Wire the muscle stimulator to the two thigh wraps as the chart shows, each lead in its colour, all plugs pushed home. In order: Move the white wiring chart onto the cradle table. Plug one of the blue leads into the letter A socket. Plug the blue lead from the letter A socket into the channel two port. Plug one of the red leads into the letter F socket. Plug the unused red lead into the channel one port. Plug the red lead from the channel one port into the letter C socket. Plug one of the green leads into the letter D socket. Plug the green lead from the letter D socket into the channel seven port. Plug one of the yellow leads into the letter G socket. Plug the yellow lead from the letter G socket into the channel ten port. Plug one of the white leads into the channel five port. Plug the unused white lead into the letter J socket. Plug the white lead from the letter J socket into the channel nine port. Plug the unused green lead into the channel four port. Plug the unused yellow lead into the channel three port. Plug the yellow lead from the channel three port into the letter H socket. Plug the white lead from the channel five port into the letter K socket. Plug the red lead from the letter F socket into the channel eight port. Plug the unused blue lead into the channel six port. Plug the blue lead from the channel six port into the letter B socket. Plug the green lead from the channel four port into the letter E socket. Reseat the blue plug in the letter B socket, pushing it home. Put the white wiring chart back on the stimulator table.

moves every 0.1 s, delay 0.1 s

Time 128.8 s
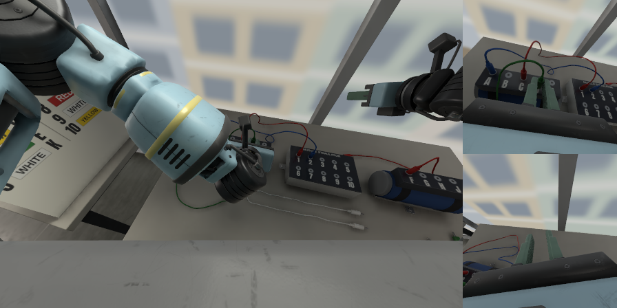C554 R587571346493558581600500509025e641536244 L515596327523551583596501473012e444519297 E500554

hold
hold
L501500503501500499500
L501500507502500498500
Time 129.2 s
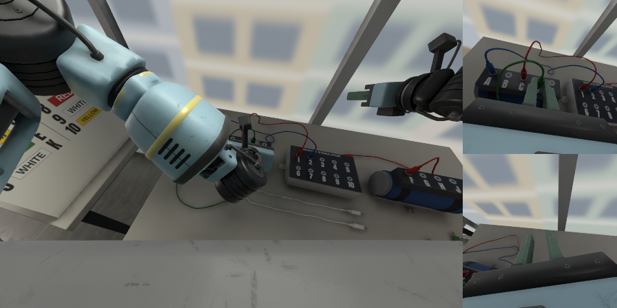C554 R587572346493558581600500509025e641536244 L515596327523551583596501473012e444519297 E500554

L501501510
L502500511
L503499510
L503500508
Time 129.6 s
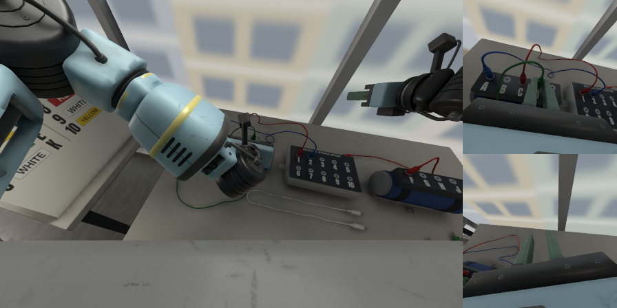C554 R587572346493558581600500509025e641536244 L515596330523550584596500473012e444520297 E500554

L502501505
L501503502
L500504501
L500504501
